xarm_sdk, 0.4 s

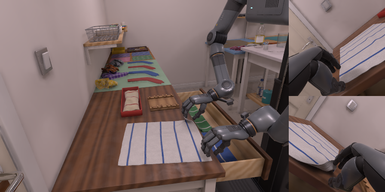R 398 -24 833, 45 1 -89, 89 2 45, 33, tips 17 22 124, 26 72 125, 6 72 125, -15 72 121. L 393 237 836, 45 2 -89, -89 -3 -45, 33, tips 17 -22 123, 26 -72 125, 6 -72 124, -15 -72 121. Base. Camera 632 783 1325, -1 -91 -41, -100 5 -8
right.set_servo_cartesian([398.4, -24.4, 833.2, 153.0, 0.1, 91.6])
right.set_gripper_position(292)
right.move_thumb(16.9, 22.2, 123.5)
right.move_index(25.8, 71.5, 125.0)
right.move_middle(5.6, 71.7, 124.6)
right.move_ring(-14.8, 71.6, 121.2)
left.set_servo_cartesian([392.8, 237.1, 836.1, -153.1, 0.1, -88.3])
left.set_gripper_position(295)
left.move_thumb(17.2, -22.0, 123.4)
left.move_index(25.8, -71.6, 124.7)
left.move_middle(5.6, -72.1, 124.3)
left.move_ring(-14.8, -71.8, 121.0)
base.move(0.0, 0.0, 0.0)

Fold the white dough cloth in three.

right.set_servo_cartesian([378.5, -28.2, 841.1, 158.3, -0.3, 92.0])
right.move_thumb(16.8, 22.3, 123.5)
right.move_index(25.5, 71.9, 124.8)
right.move_middle(5.6, 72.3, 124.7)
right.move_ring(-15.1, 71.3, 121.2)
left.set_servo_cartesian([371.6, 238.6, 843.2, -158.2, -0.1, -88.3])
left.set_gripper_position(293)
left.move_thumb(17.1, -21.4, 123.4)
left.move_index(26.3, -71.8, 124.8)
left.move_middle(5.6, -72.0, 124.3)
left.move_ring(-15.1, -71.8, 121.0)
